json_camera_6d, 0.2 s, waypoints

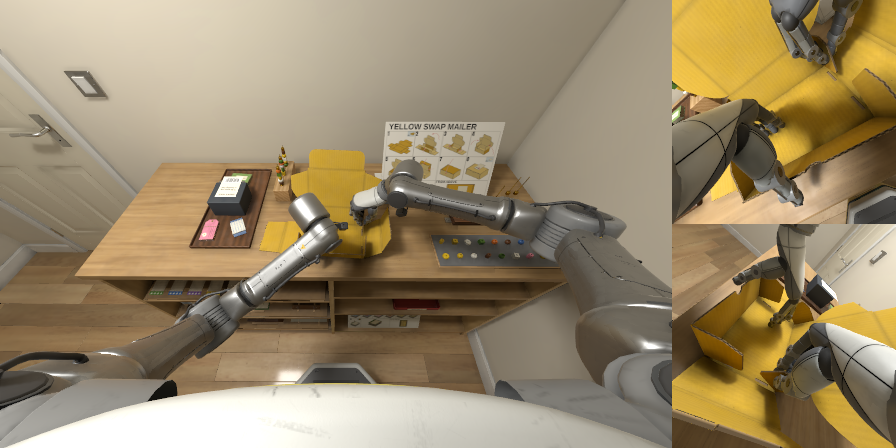R 92 -10 775, 6 54 84, -99 -10 14, 0, tips 17 42 134, 24 55 135, 6 57 135, -11 57 132. L -50 76 740, -1 82 58, -1 58 -82, 101, tips 9 7 134, 25 -111 135, 7 -111 135, -12 -111 131. Base. Head 0 52. Camera 666, 0 -61 -79
{"right": {"position": [0.092, -0.010, 0.775], "rotation": [-0.159, 0.833, -0.530, -0.985, -0.100, 0.139], "gripper": 0.000, "thumb": [0.017, 0.042, 0.134], "index": [0.024, 0.055, 0.135], "middle": [0.006, 0.057, 0.135], "ring": [-0.011, 0.057, 0.132]}, "left": {"position": [-0.050, 0.076, 0.740], "rotation": [1.000, 0.011, -0.001, -0.007, 0.579, -0.815], "gripper": 0.101, "thumb": [0.009, 0.007, 0.134], "index": [0.025, -0.111, 0.135], "middle": [0.007, -0.111, 0.135], "ring": [-0.012, -0.111, 0.131]}, "base": [0.000, 0.000, 0.000], "head": [0.000, 0.907]}

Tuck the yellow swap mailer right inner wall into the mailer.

{"right": {"position": [0.090, 0.010, 0.775], "rotation": [-0.155, 0.955, -0.253, -0.985, -0.129, 0.116], "gripper": 0.000, "thumb": [0.018, 0.063, 0.125], "index": [0.022, 0.043, 0.130], "middle": [0.006, 0.051, 0.133], "ring": [-0.011, 0.052, 0.130]}, "left": {"position": [-0.051, 0.082, 0.745], "rotation": [1.000, 0.010, -0.006, -0.011, 0.568, -0.823], "gripper": 0.103, "thumb": [0.010, 0.005, 0.134], "index": [0.025, -0.110, 0.136], "middle": [0.007, -0.122, 0.135], "ring": [-0.011, -0.111, 0.131]}, "base": [0.000, 0.000, 0.000], "head": [0.000, 0.906]}
